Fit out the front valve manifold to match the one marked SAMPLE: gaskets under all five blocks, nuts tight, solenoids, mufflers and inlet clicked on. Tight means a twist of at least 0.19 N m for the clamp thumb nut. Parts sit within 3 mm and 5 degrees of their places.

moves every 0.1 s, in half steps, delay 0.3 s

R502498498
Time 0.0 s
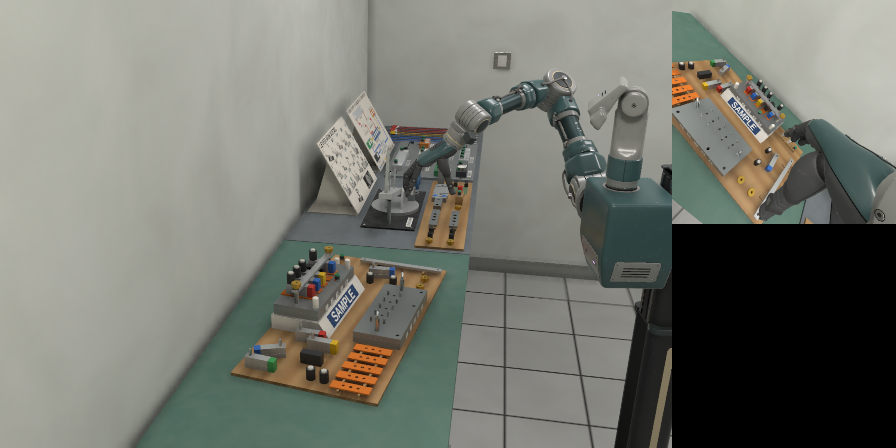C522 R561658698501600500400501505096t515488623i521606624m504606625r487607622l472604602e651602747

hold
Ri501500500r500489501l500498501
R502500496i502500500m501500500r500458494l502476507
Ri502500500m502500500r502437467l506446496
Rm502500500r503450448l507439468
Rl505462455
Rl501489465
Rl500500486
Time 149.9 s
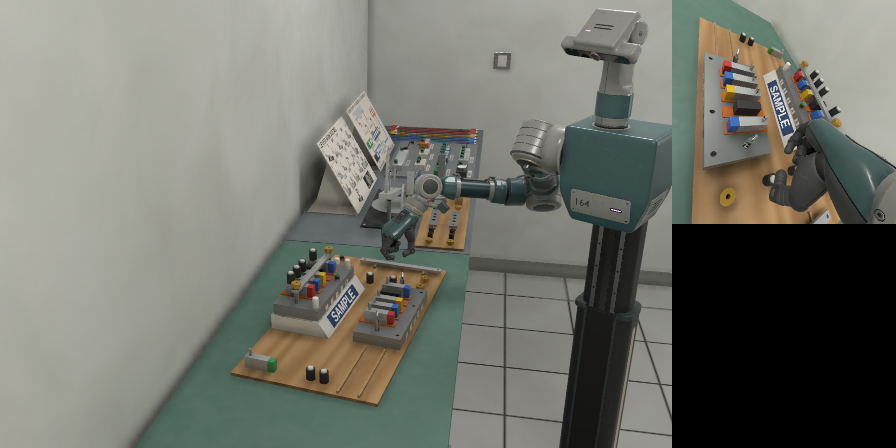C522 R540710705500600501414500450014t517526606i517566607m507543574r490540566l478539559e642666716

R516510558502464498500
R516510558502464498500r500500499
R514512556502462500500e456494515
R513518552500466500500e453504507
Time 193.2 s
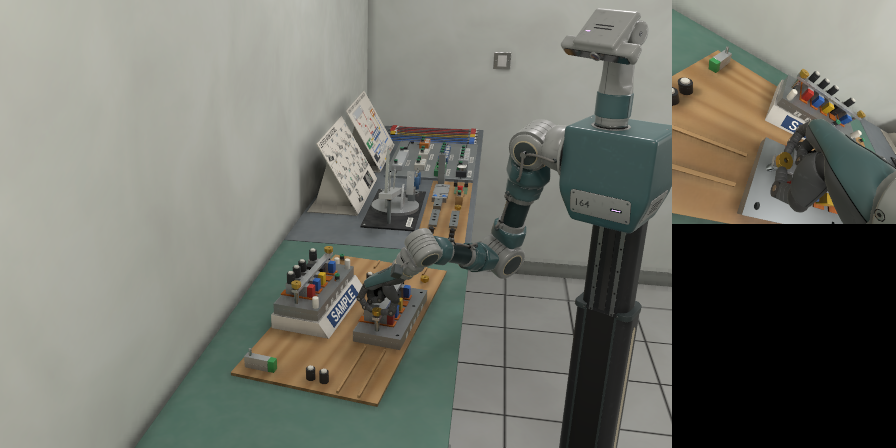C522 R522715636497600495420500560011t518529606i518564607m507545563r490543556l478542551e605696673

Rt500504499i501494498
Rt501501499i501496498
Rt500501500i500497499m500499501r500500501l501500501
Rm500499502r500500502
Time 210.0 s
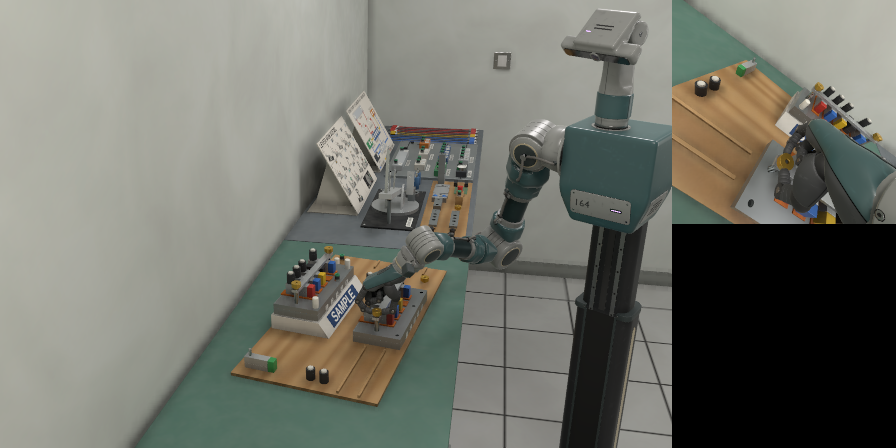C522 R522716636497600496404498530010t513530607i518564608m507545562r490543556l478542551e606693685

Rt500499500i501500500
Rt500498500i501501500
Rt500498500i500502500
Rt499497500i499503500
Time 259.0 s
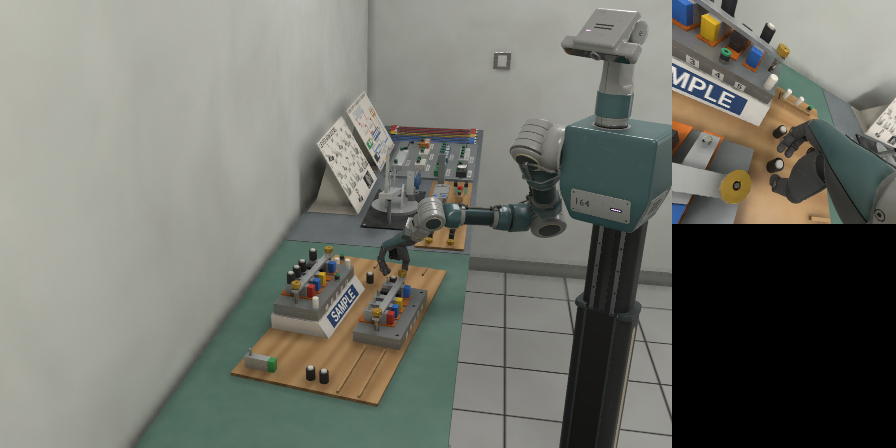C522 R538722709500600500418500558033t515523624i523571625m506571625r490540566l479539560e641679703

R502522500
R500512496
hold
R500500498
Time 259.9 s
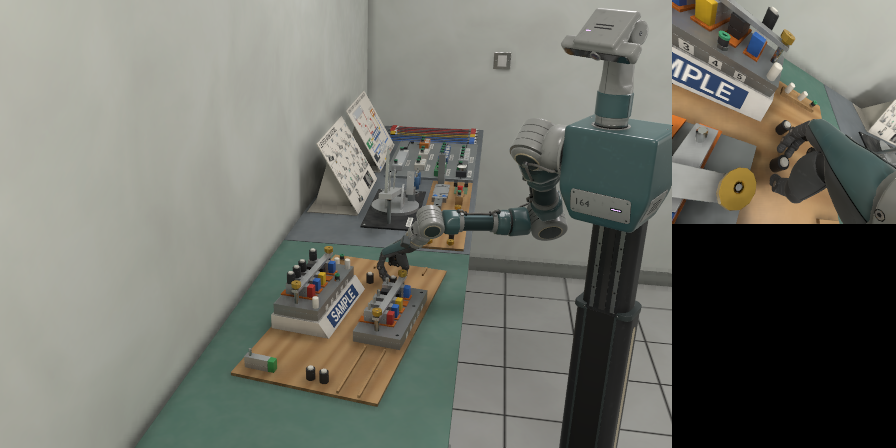C522 R538728710500600500419500558033t515523624i524570625m506571625r490540566l479539560e642680701

Ri500498500m500499500
Rt501510497i499496498m500495498r500500498l500500498
Rt501517494i499493497m500492496r500500497
R500496498t501517494i499492497m500491496r500500497l501500497
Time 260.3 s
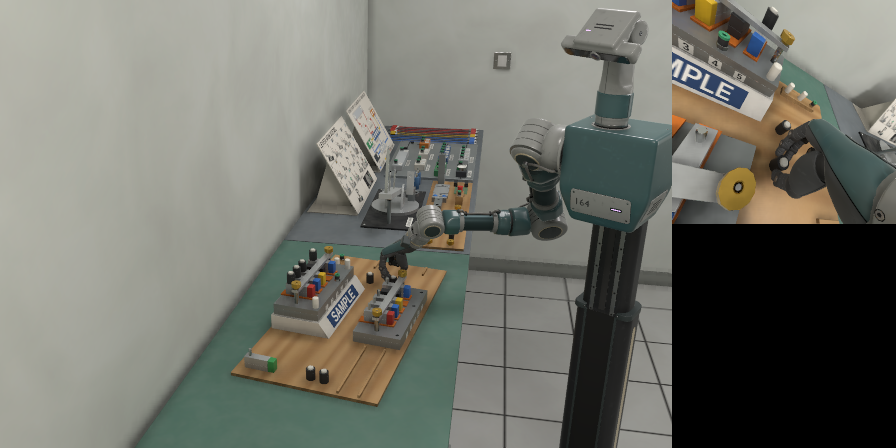C522 R538728710500600500419500558018t515530624i524563625m506563625r490540566l479539560e642680701

R500476498i499491498r500500497
R500454498r500500497l501501498
R500438496r500500497l501500498
R499432494r500500497l500500498
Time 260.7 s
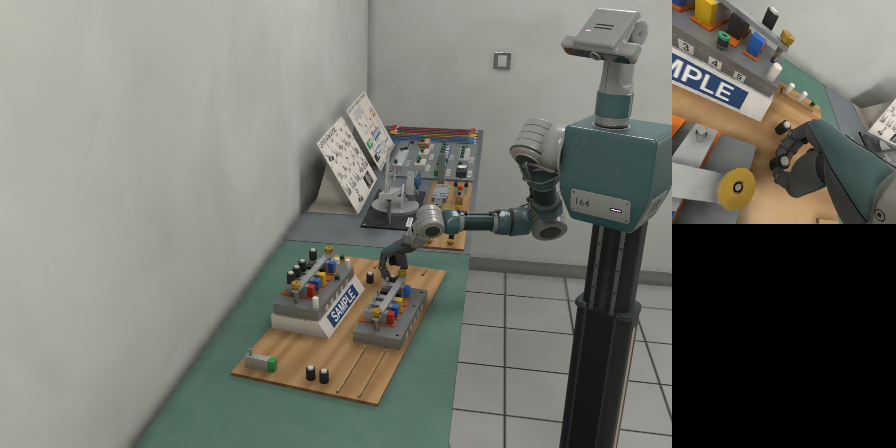C522 R538727710500600500419500558013t515534623i524562625m506562624r490540563l479539557e642680701

R498432486500504500500e482490522
R494438477500506500500r500501497l500500498
R493450469500508500500
R490460461500510500500
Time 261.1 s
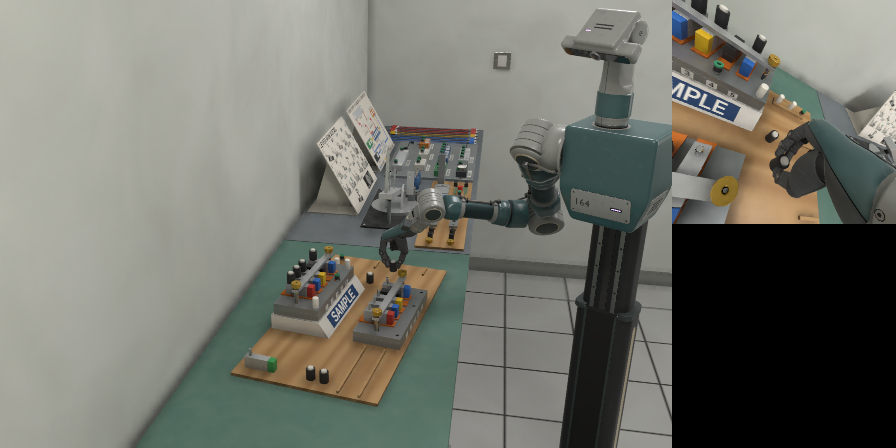C522 R538714710500600500419500559013t515534623i524561625m506562624r490540560l479540554e641678704

R487470450500512500500t502515495r500501499l500501499
R486482440500514498500
R486492428500516498500e440528477
R484498422500518500500r499501499l500501499e437530471
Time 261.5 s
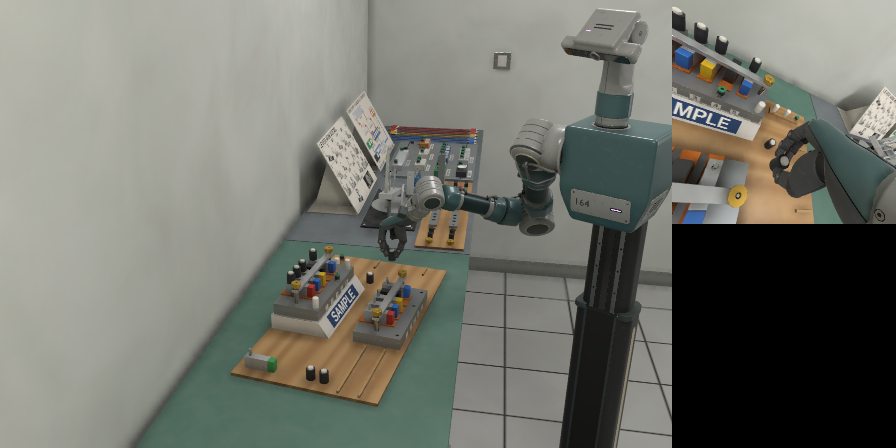C522 R536704704499600500422499563013t515534623i524561625m506562624r490541558l479540553e635679706

R485502430502518500500e443528468
R488508444502514500500
R494516465500508500500
R500520482
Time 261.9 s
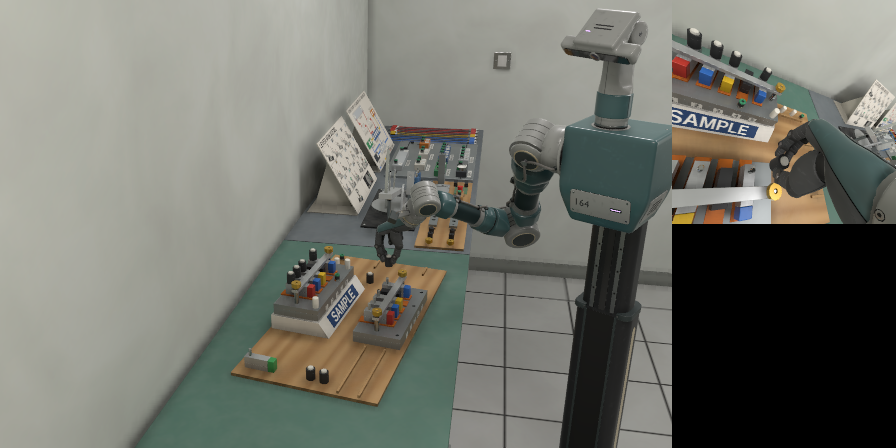C522 R533702688499600500432499573013t515533623i524561625m506562624r490542556l478541551e623685700

R503514492
hold
hold
R500498500
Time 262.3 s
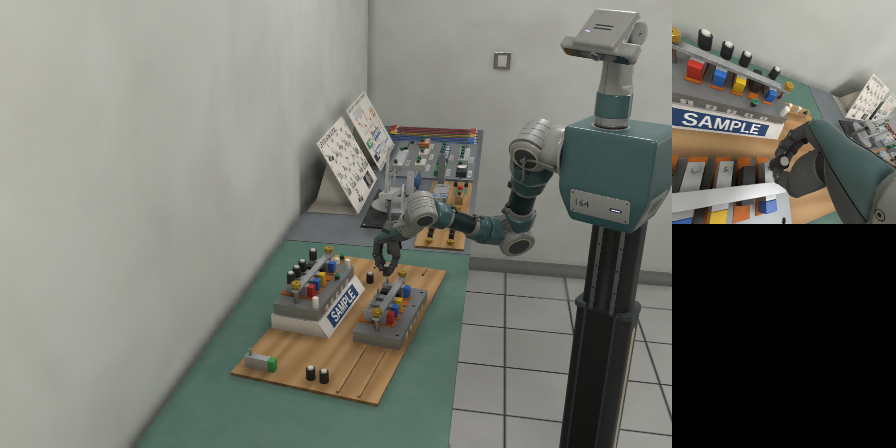C522 R531705682500600501436499577013t515533623i524561625m506562624r490542556l478542551e618688695

R500498500500502500500
hold
hold
hold
hold
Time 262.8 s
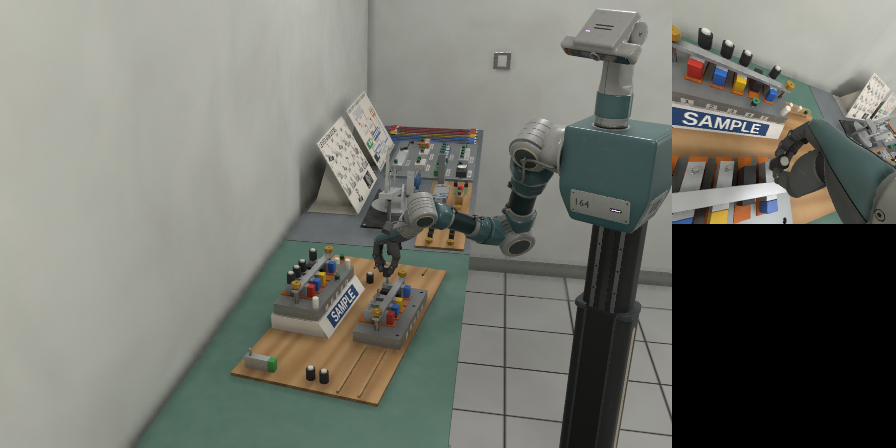C522 R531706682500600500437500577013t515533623i524561625m506562624r490542556l478542551e618689695

hold
R504498498
hold
Rt502514496i498492497r500501499
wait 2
R504504502504500502500
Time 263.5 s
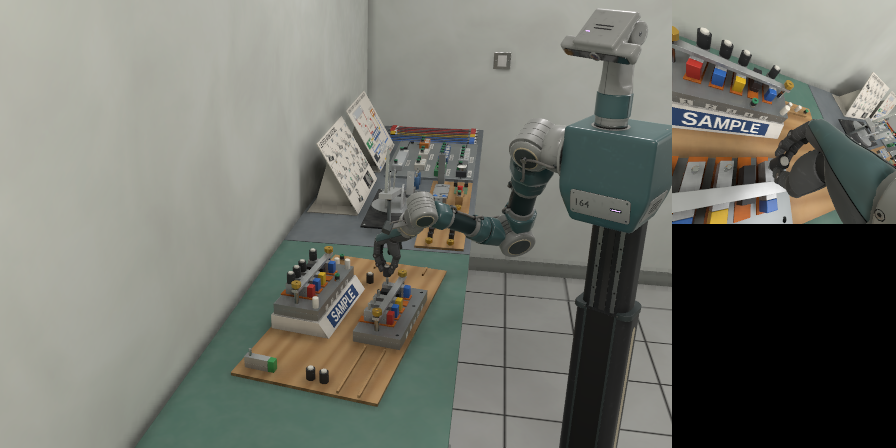C522 R531706682500600500437499577013t515533623i524561625m506562624r490542556l478542551e618689695

R504508504506500503500
R504508502504500502500m500493498
R502508500
R502508498t501514496i499493498m500494498
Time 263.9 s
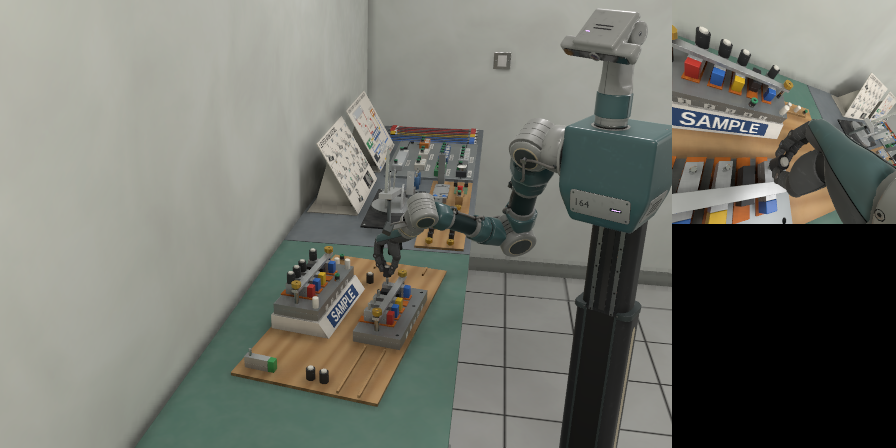C522 R532706682499600502437498578014t516533624i523561625m506561624r490543556l478542551e619689695

R502508498t501513496
R502510498t501512496i499494498
R502514498t501511497
R502514498t501510497m499495498
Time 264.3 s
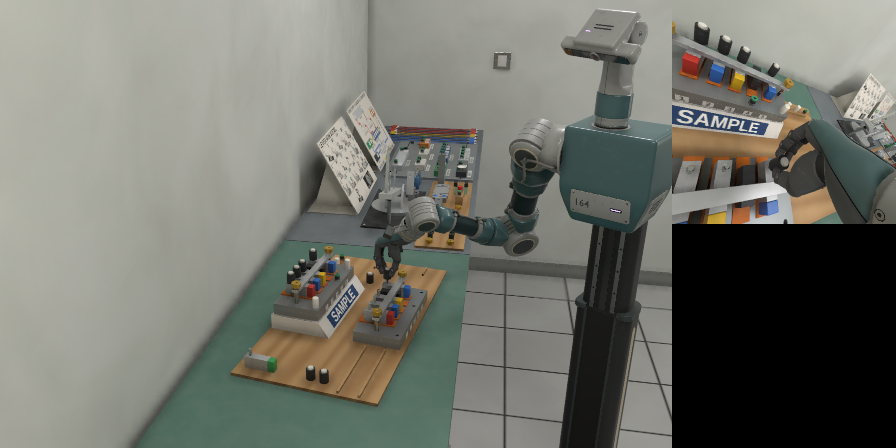C522 R532708683498600503437496578014t516533624i523561625m506562625r490543556l478542551e620688695

R502514498i499494498
Rm500495498
hold
hold
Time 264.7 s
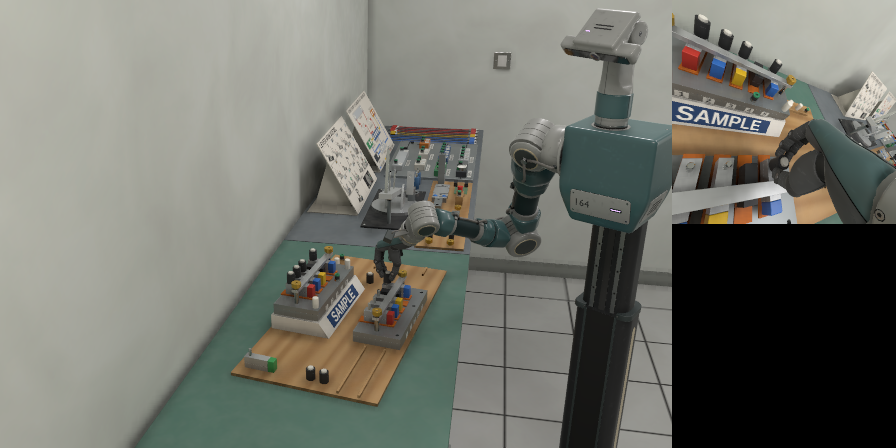C522 R532711683498600503437497578014t516533624i523561625m506562625r490543556l478542551e622689695

Rt500505499i500497499m500497499
Rt499500500i499500500m499500500
Rt500499500i500501500m499501500
Rt500498500i500502500m500502500
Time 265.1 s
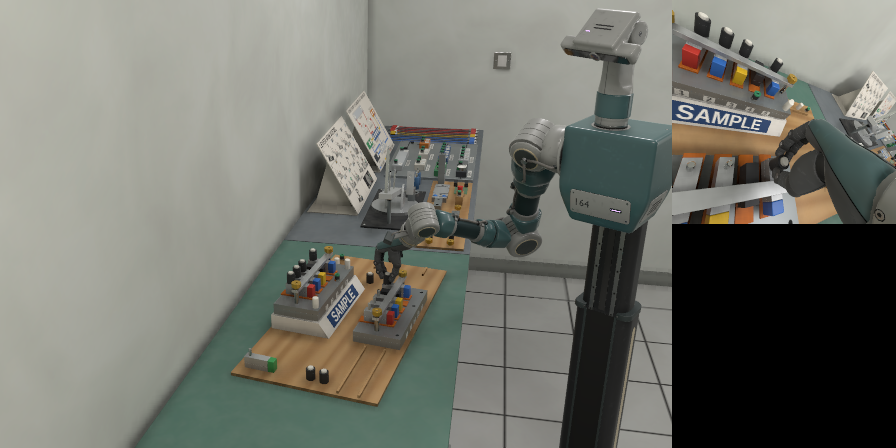C522 R532712683498600503437496578014t516533624i523562625m506562625r490543556l478542551e622689694

Rt500498500i500502500m500502500
Rt500497500i500503500m500503500
Rt500497500i500503500m500503500
Rt500497500i500502500m500503500r500499502l500499501
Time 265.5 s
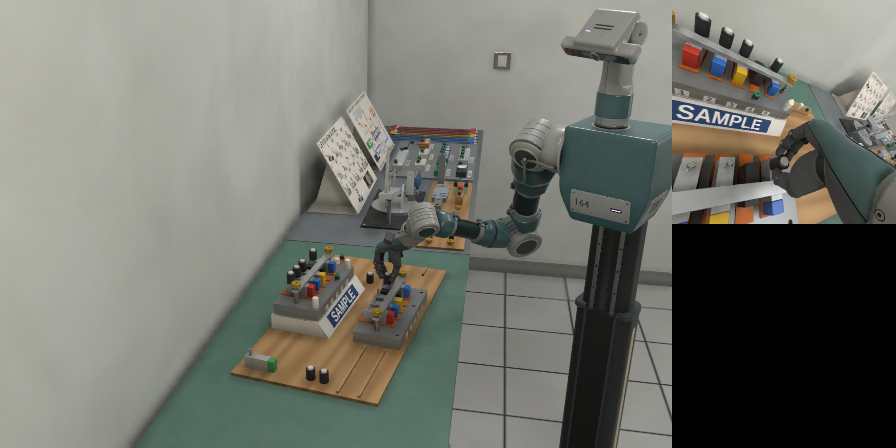C522 R532712683498600503437496578018t515531624i524564625m505564625r490543556l478542551e622689694

Rm501502500r500498506l500499503
Rt500498500i500501500r500499504
R500498498r500497504l501499506
R500494498r500499505
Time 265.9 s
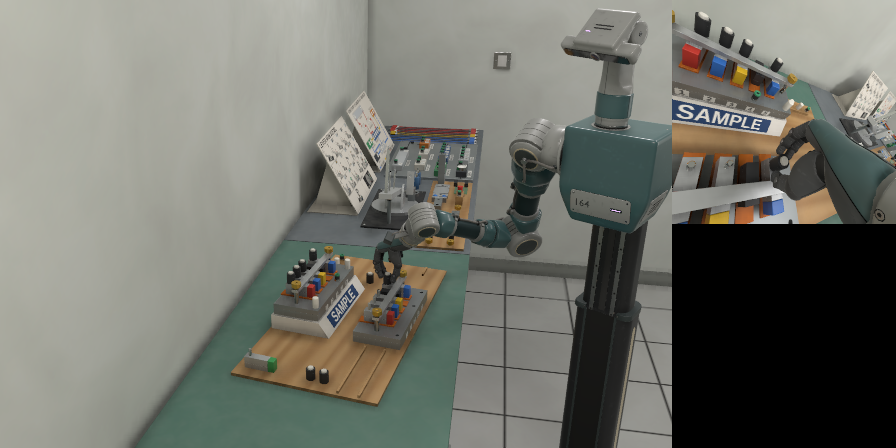C522 R532712683498600503437496578025t515527624i523567625m505567625r490542557l478541552e622689694

R500486498l500500503
R500478500498498498500r500501503l500500502e485496510
R498472500496500498500t500504500i500496500m500495500r500500502l501499502e481494510
R498470500496500498500r500500501e479498506
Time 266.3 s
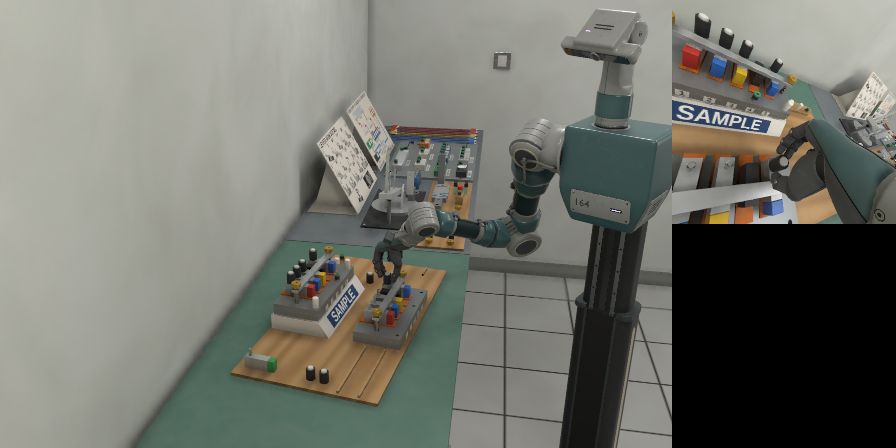C522 R532711683498600503437496578027t515526624i523568625m506568625r490539562l478540557e622689694

R498478498496500498500i500496500m500495500e484500502
R500492498t500503500i500496500m500495500
R502502498t500503500i500496500m500495500
R502506498i500496500m500495500
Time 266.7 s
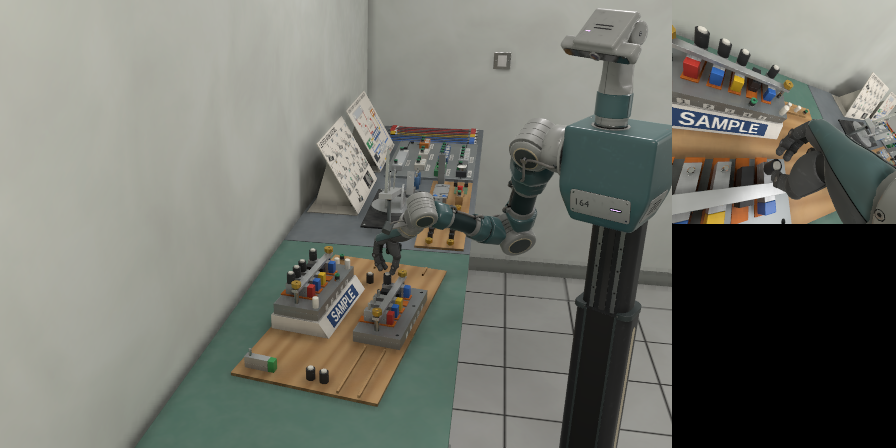C522 R531705683500600501436499577020t515529624i523564625m506564625r490540566l479539560e619688696

R502506498t500503500i500496500m500495500
R502506498t500503500i500496500m500495500
R502508498t500503500i500495500m500495500
R502512500t500503500i500495500m500495500
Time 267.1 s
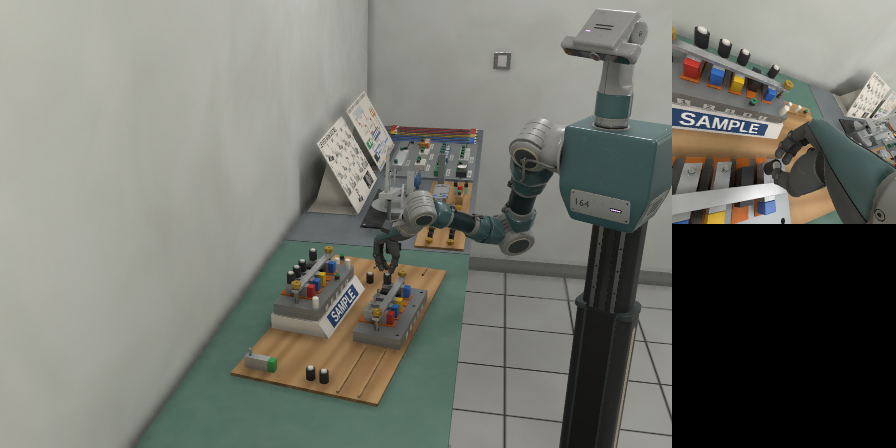C522 R531706683500600500437500577012t515532624i523560625m506558625r490540566l479539560e618688696

R502518498t500504500i500495500
R504522496i500495500
R504524496t499504500i500497500
R504524496t499504500
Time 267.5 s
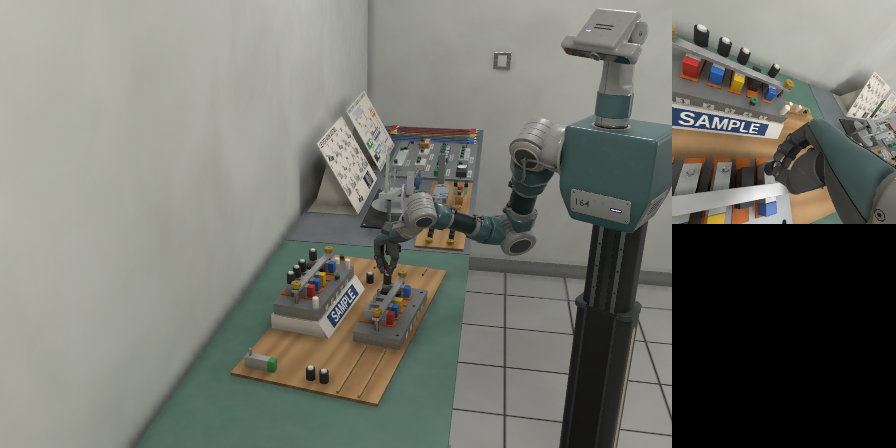C522 R531707683499600500437499577001t516536624i524554625m506550624r490540566l479539560e619688695

R502524498t500504500
R504524498t500505500
Rt500507498i499496499m500502502l500500499
Rt501515494i498492497m500498500r500500497l500500497
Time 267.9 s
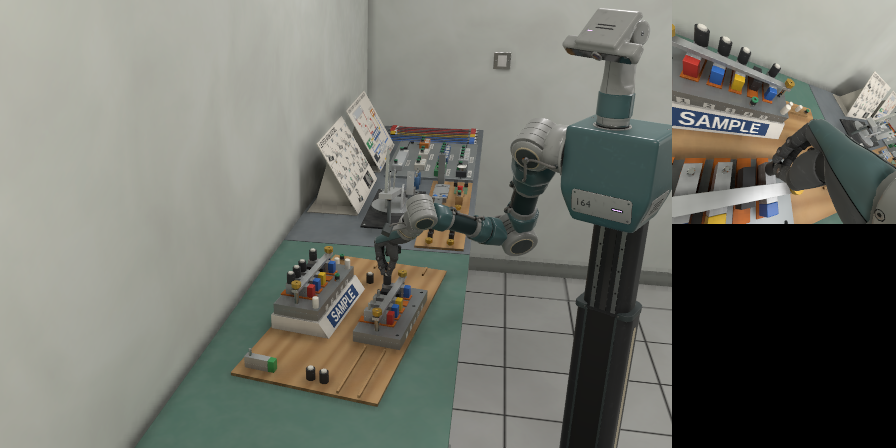C522 R531707683499600500437499577000t515539624i524551626m506547622r490540566l479539560e619688695

Rt502521491i497489495m499494498
R504514498r500500497l501500497
R502492500r500500497l501501497
R499474506i497492497
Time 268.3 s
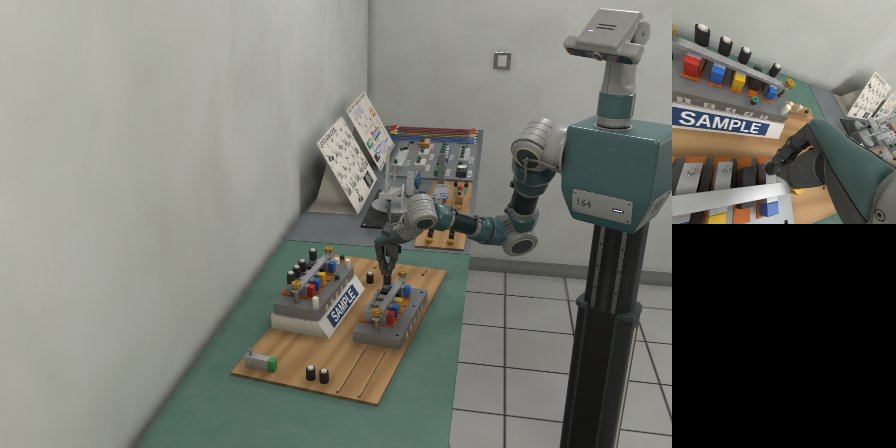C522 R531708683499600500436499577000t515540624i523549625m506547622r490540564l479539558e619688695

R497464514t502517493r500500497l500500498
R495472524t502513494i498494497m501497498r500500499
R492494537t501500499i500505500m501508501r500500502l501500502e500488520
R484514557t500485501i501516501m501516502r500501504l500499503e510484523
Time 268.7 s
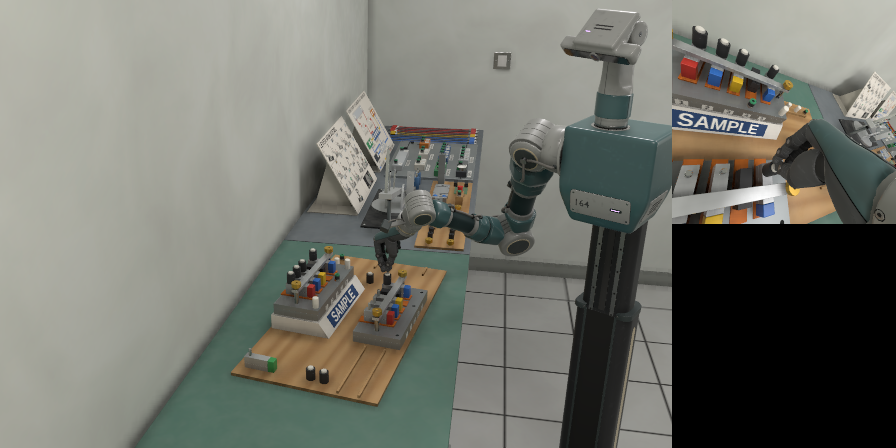C522 R531706684501600500437501577000t515543623i524549625m505546623r490540561l479540555e618688695

R478530576t499480501i501515500m500519502r500500503l500500505e514484522
R475540586i500515500m501518502r500500502l500500503e514486522
R476542588r500500502l500500502
R480540576
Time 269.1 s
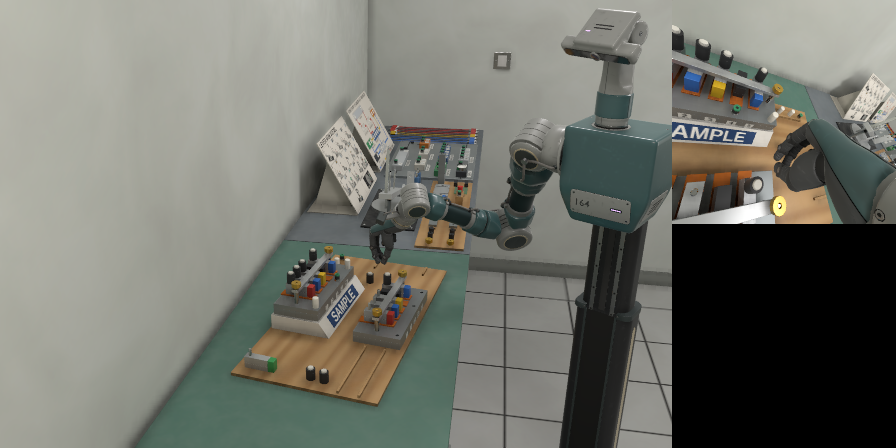C522 R528704694500600500436500577007t516536624i524559626m506557624r490540563l479539557e618686699

R483542561m500501500r500500502
R490540539
R496536518
R500526504
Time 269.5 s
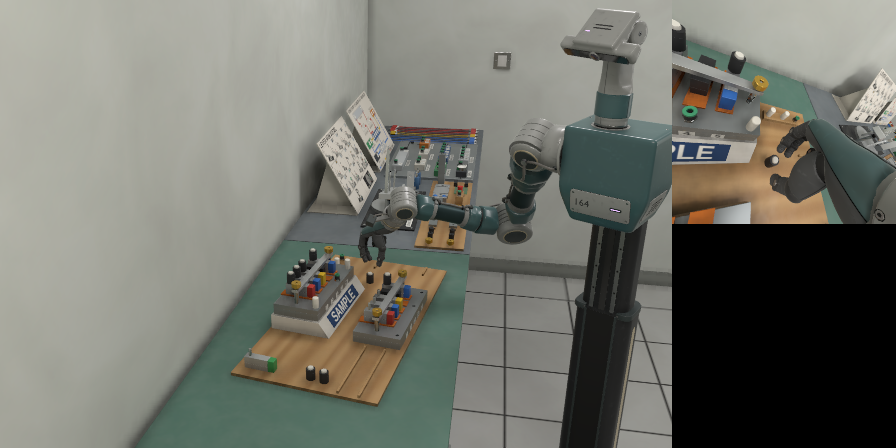C522 R523714712501600500437501577033t515523624i524570626m507571626r490540565l479539559e620683703

R502512498
hold
R500500496500498500500
hold
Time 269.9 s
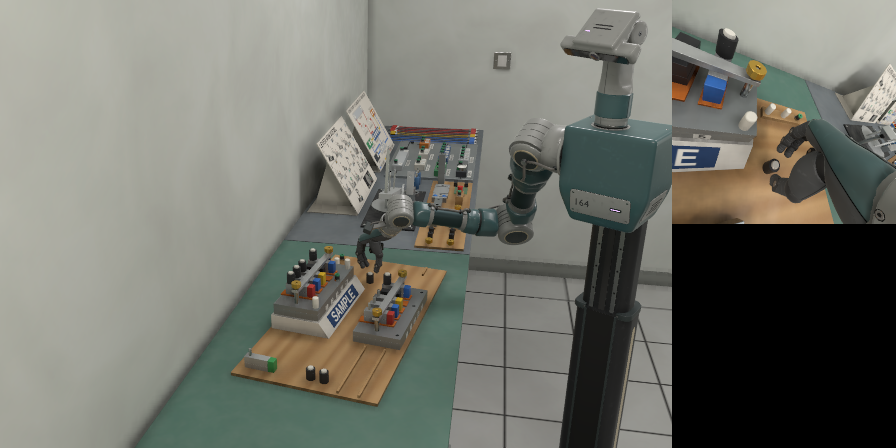C522 R521720716500600500436500577033t515523624i524571626m507571625r490540566l479539559e620684703

hold
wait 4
R502516502
R502532504502502500500
R500534500
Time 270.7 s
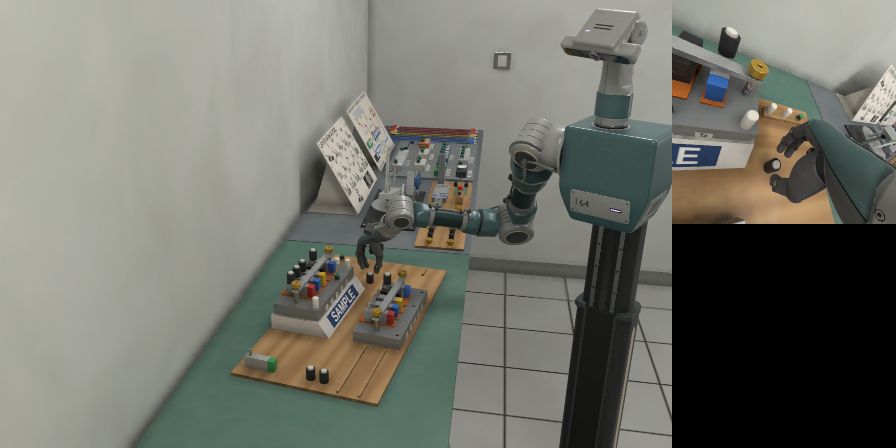C522 R521720716500600500436500577033t515523624i524571626m507571625r490540566l479539559e621684703

R500526498
R502514498
hold
hold
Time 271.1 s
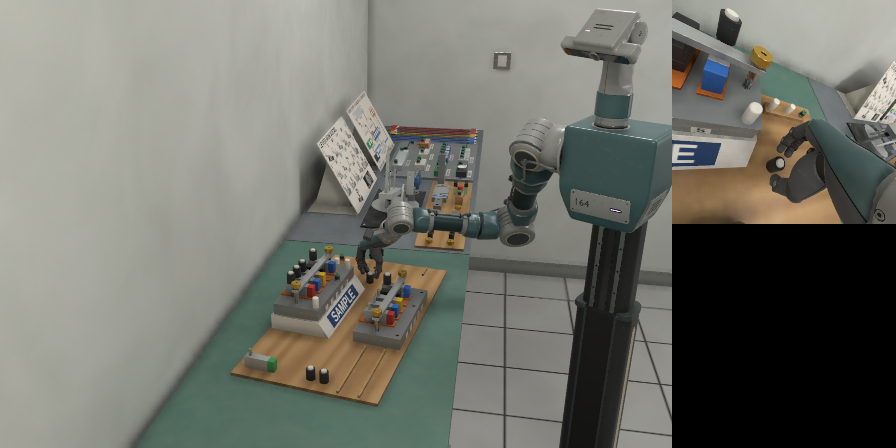C522 R521726716500600500437500577033t515523624i524571626m507571625r490540566l479539559e621685701

Rt500502500i500496500m500497500
Rt500504500i500494500m500495500
Rt500504500i500494500m500495500
Rt500504501i500494500m500495500
